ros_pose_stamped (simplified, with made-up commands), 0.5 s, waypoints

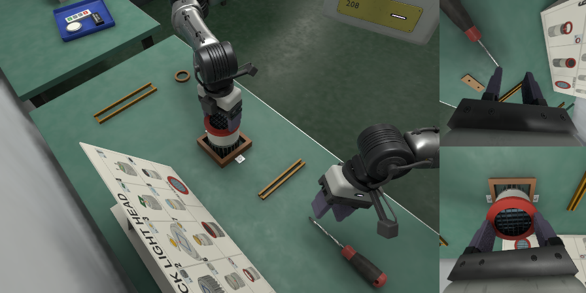R 552 -198 950, 0 0 -100, 9 100 0, 73. L 634 129 940, 38 -18 -91, 52 -77 37, 38. Base. Camera 941 120 1537, -43 -37 -82, -57 82 -7
right_pose: {position: {x: 0.5517, y: -0.1981, z: 0.9505}, orientation: {x: -0.043, y: -0.999, z: 0.000, w: 0.001}}
right_gripper: {position: 0.0727}
left_pose: {position: {x: 0.6339, y: 0.1286, z: 0.9400}, orientation: {x: 0.926, y: 0.308, z: 0.156, w: 0.150}}
left_gripper: {position: 0.0384}
base: {forward: 0.0000, left: 0.0000, turn_left: 0.000}

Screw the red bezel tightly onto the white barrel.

right_pose: {position: {x: 0.5510, y: -0.1970, z: 0.9557}, orientation: {x: 0.063, y: -0.998, z: 0.000, w: 0.002}}
left_pose: {position: {x: 0.6341, y: 0.1289, z: 0.9403}, orientation: {x: 0.926, y: 0.308, z: 0.156, w: 0.151}}
base: {forward: -0.0001, left: 0.0000, turn_left: 0.000}
